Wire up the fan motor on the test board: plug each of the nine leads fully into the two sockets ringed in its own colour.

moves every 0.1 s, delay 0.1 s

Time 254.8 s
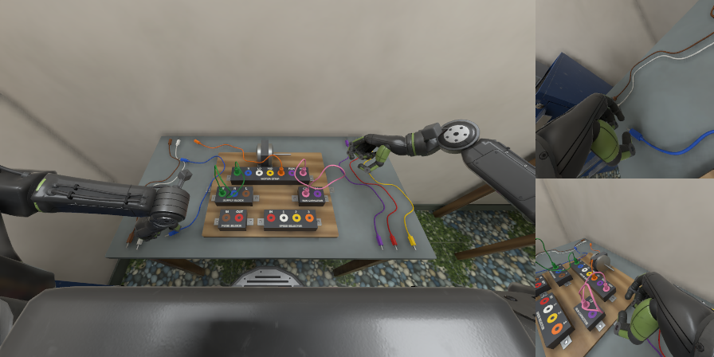C556 R561606337446581475458499591012t517528607i517566608m507543574r490540566l479539559e625570257 L419633296499600492599500488012t517472606i517434607m506457574r490460566l478461559e378556284 E500556

L498473522498515501500
L498473526498517501500
L498475527498518501500
L499477526499518501500
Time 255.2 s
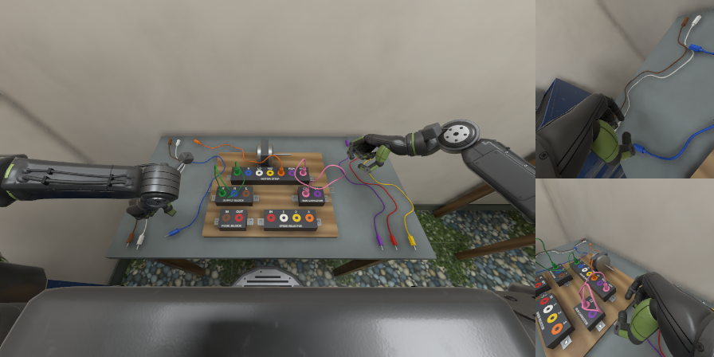C556 R561606337446581475458499591012t517528607i517566608m507543574r490540566l479539559e625570257 L418622306497599489594500467012t517472606i517434607m506457574r490460566l478461559e376548282 E500556

L500481524500518500500e497485495
L501485523501518499500
L501490522502518499500
L502493522503518499500
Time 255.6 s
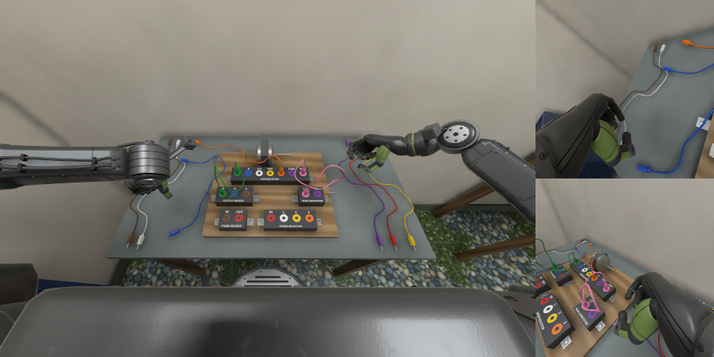C556 R561606337446581475458499591012t517528607i517566608m507543574r490540566l479539559e625570257 L418614317494599489582499443012t517472606i517434607m506457574r490460566l478461559e374543279 E500556

L502495521503518498500
L502495521503518497500
L502495521502518497500
L503495521502518497500
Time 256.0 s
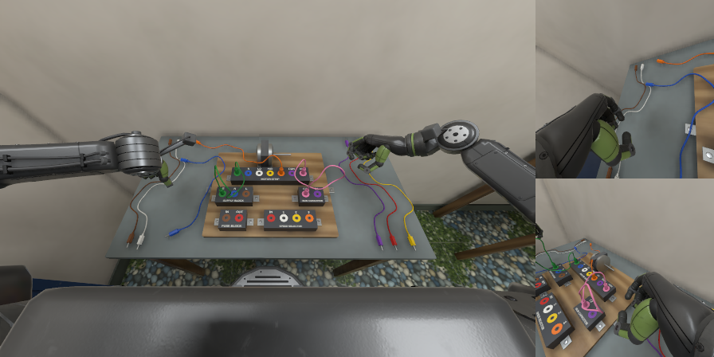C556 R561606337446581475458499591012t517528607i517566608m507543574r490540566l479539559e625570256 L419611327494600495563499423012t517472606i517434607m506457574r490460566l478461559e372542275 E500556

L503495521502517497500
L502496520502517497500
L502496517502515498500
L502496514502512498500
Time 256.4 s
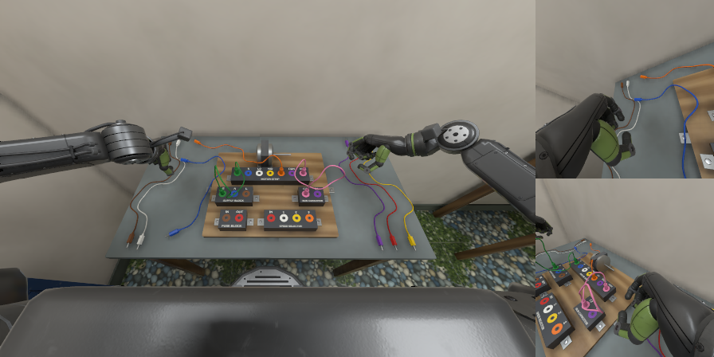C556 R561606337446581475458499591012t517528607i517566608m507543574r490540566l479539559e625570257 L420610337498600498540499409012t517472606i517434607m506457574r490460566l478461559e370542272 E500556

L501497509501509498500
L500498505501506499500
L500498502
hold
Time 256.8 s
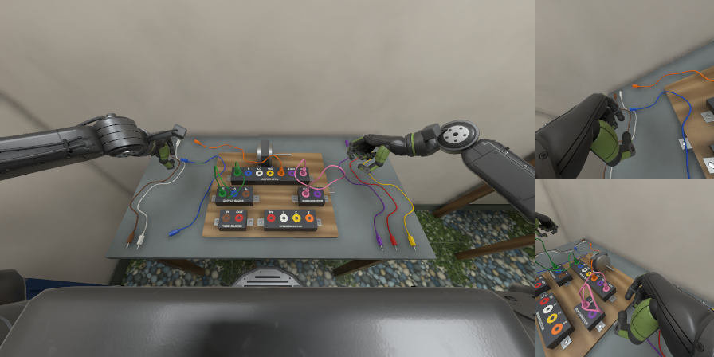C556 R561606337446581475458499591012t517528607i517566608m507543574r490540566l479539559e625570256 L421609342500600500526500404012t517472606i517434607m506457574r490460566l478461559e369542270 E500556

hold
L500497505499502501500e503495505
L500495513498505504500e506492512
L499494525498509507500e511491519
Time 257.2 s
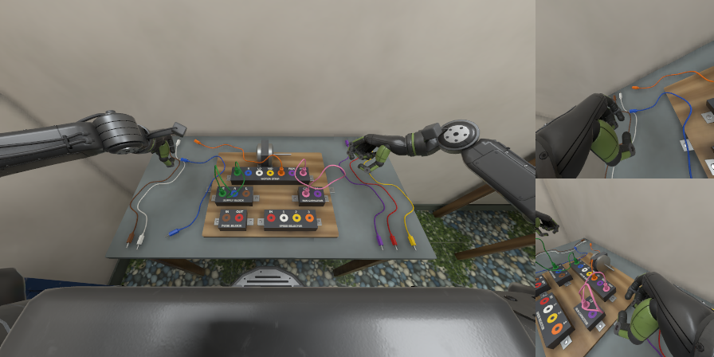C556 R561606337446581475458499591012t517528607i517566608m507543574r490540566l479539559e625570257 L421608344498600499524499403012t517472606i517434607m506457574r490460566l478461559e370541271 E500556

L498495537498513510500e516490526
L498495549498518514500e523491534
L498496558498521517500e530492540
L498505559499522518500e533497539
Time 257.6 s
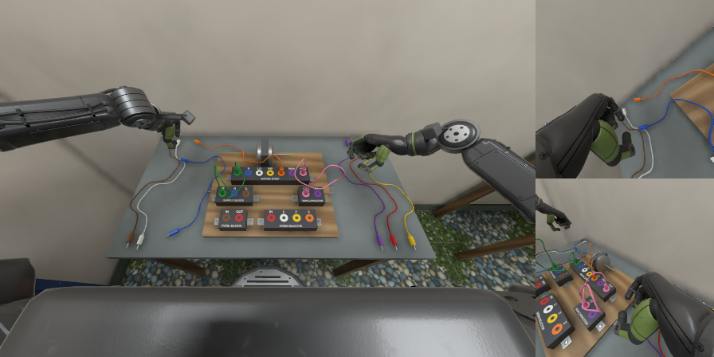C556 R561606337446581475458499591012t517528607i517566608m507543574r490540566l479539559e625570257 L419606363480598497501497400012t517472606i517434607m506457574r490460566l478461559e377537282 E500556

L498514554501522517500e532504534
L498526546504523517500e528513528
L498538536505523517500e526522525
L498548526505521516500e522528519
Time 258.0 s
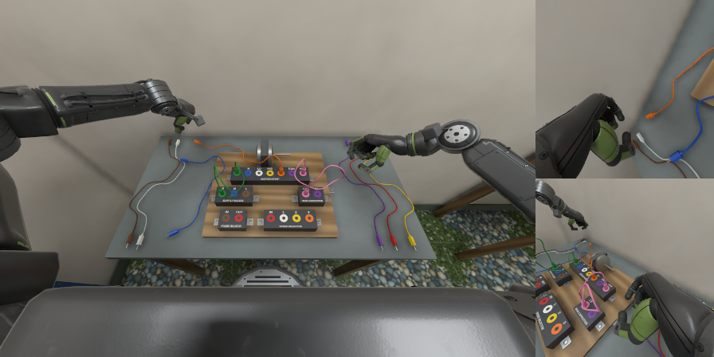C556 R561606336446581475458499591012t517528607i517566608m507543574r490540566l479539559e625569256 L417615386456589509469495405012t517472606i517434607m506457574r490460566l478461559e390538297 E500556

Re499502501 L499551518505518513500e518532514
L499544512505514509500e513531508
L499534507504510506500e511525506
L500523502503506503500
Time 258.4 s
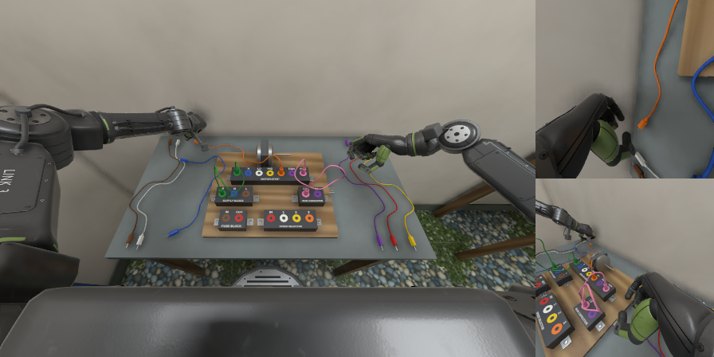C556 R561606336446581475458499591012t517528607i517566608m507543574r490540566l479539559e625570256 L416634394445580527448493415012t517472606i517434607m506457574r490460566l478461559e399550304 E500556

L500511499
L499504499
L499501499500500500500
hold
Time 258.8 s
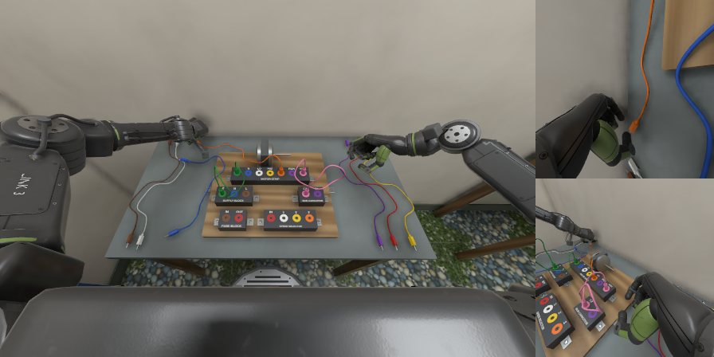C556 R561606336446581475458499591012t517528607i517566608m507543574r490540566l479539559e625570256 L416638395445578530445493417012t517472606i517434607m506457574r490460566l478461559e401555305 E500556

hold
hold
L499501498
L499504498
L499505498500501500500
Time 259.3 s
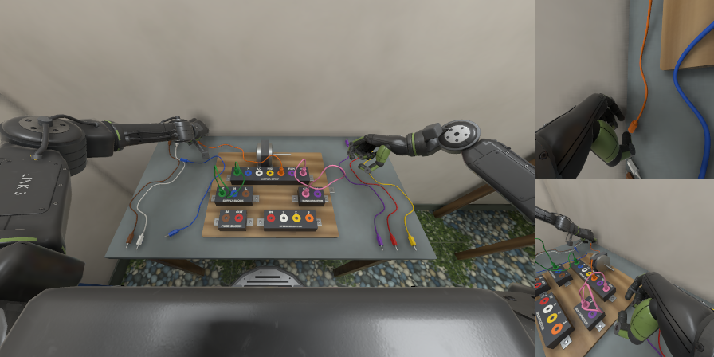C556 R561606336446581475458499591012t517528607i517566608m507543574r490540566l479539559e625570256 L416639395445578530445493417012t517472606i517434607m506457574r490460566l478461559e401556305 E500556

L500505499
L500504499
L500504499
L499505499
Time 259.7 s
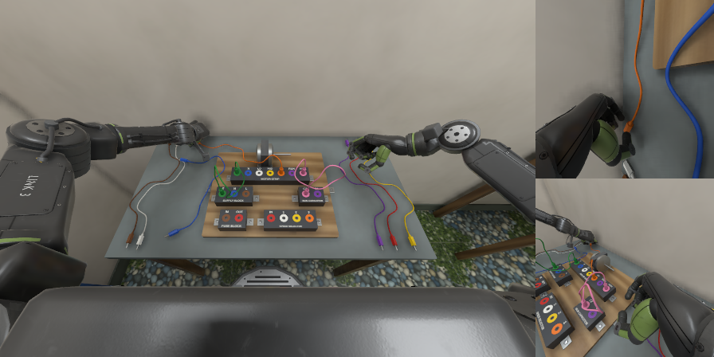C556 R561606336446581475458499591012t517528607i517566608m507543574r490540566l479539559e625570256 L417642395445578530444493417012t517472606i517434607m506457574r490460566l478461559e401557305 E500556

L499505498
L500504499
L500504499
L500505499
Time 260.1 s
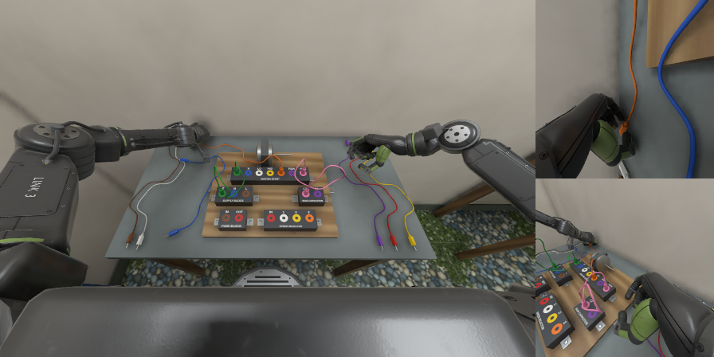C556 R561606336446581475458499591012t517528607i517566608m507543574r490540566l479539559e625570256 L416644395445578530444493417011t517472606i517434607m506457574r490460566l478461559e402559305 E500556

L500499499i500500501
hold
L499499499
hold
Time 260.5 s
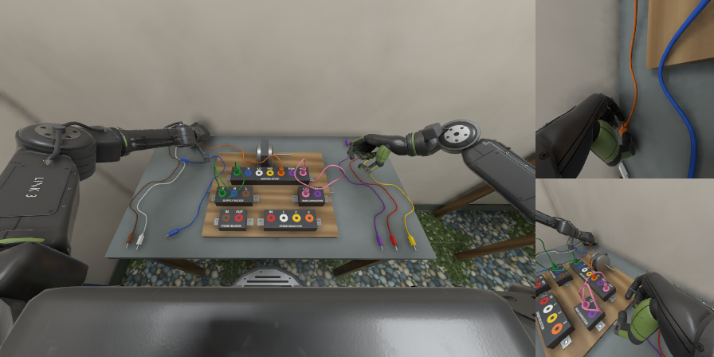C556 R561606337446581475458499591012t517528607i517566608m507543574r490540566l479539559e625570256 L416644395445578530444493417011t517472606i518435607m506457574r490460566l478461559e402560305 E500556

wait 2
L499500499t500497500i500503500
L499501499t500495500i500505500
hold
Li500505500
Li500505500
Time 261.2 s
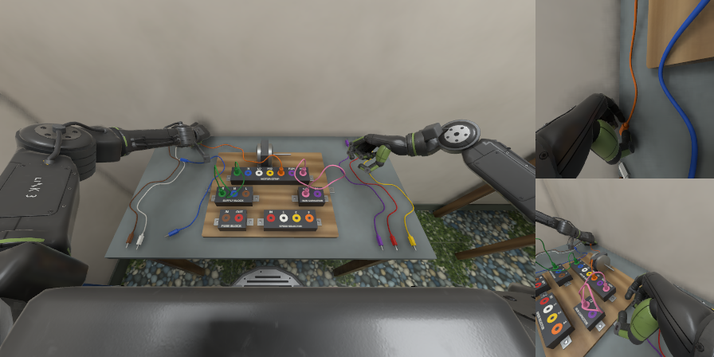C556 R561606337446581475458499591012t517528607i517566608m507543574r490540566l479539559e625570256 L416644395445578530444493417006t517468606i518438608m507457574r490460566l478461559e402560305 E500556

Lt500499500
Lt500502500i500500501
Lt502492496i502508496m500500498r500500498l501500499
Lt503482490i504517489m500500497r500500497l501500497
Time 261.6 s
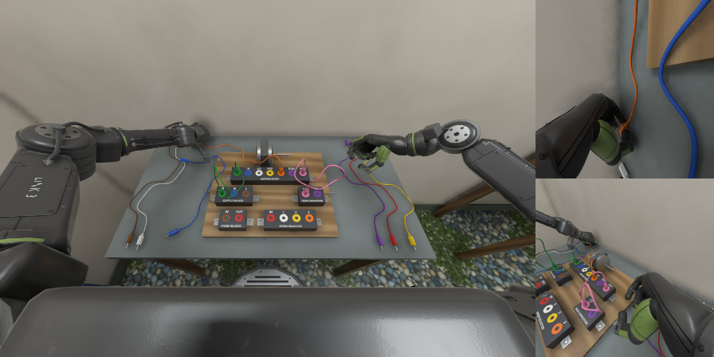C556 R561606337446581475458499591012t517528607i517566608m507543574r490540566l479539559e625570256 L416644395445578530444493417004t517467606i518441608m507457574r490460566l478461559e402560305 E500556

Lt504475484i505522483m500500497
Lm500500497r500500497
Lt503474482i505523483m500500497r500500497l500500498
Lm500500497l501500498
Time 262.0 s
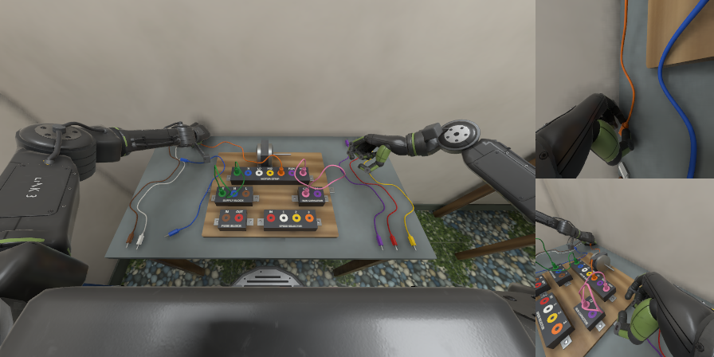C556 R561606337446581475458499591012t517528607i517566608m507543574r490540566l479539559e625570256 L416644395445578530444493417001t518466606i519443607m507457571r490460563l479461557e402560305 E500556

Lm500500497r500500497l501499498
Lm500500497l500499498
L499499499m500500497r500499497l500500498
L499496499m500500497l500500498
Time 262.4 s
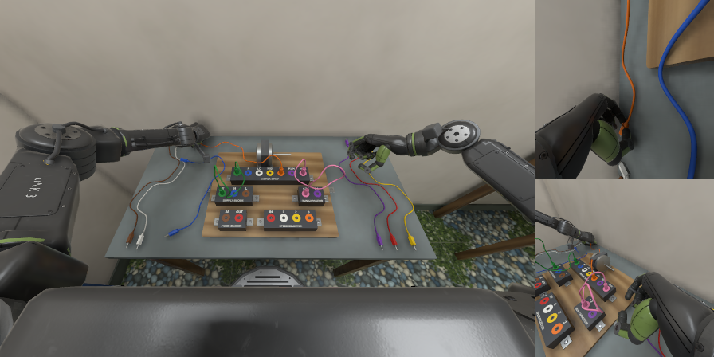C556 R561606337446581475458499591012t517528607i517566608m507543574r490540566l479539559e625570256 L416644395445578530444493417001t518465607i519442607m507457567r490460560l479460554e402560305 E500556

L500488498499500499500t503476482i505523483r500499498l500499498
L502477497499500497500t502479485i504520486m500499498r499499498l500499498
L505466494498500495500t501483489i503516490m500499497r499499497l500499498
L507457491496499493500t500488492i502512493
